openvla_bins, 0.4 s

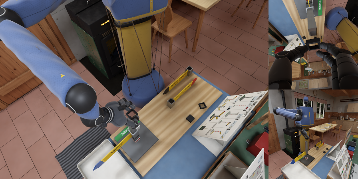R -8 110 789, 51 8 86, -52 -77 38, 31, tips 0 -28 176, 15 31 178, -15 21 176. Base. Camera 1922, -10 -52 -85

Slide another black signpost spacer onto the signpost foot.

118 134 126 128 128 128 29 128 126 129 128 131 129 128 129 129 128 128 128
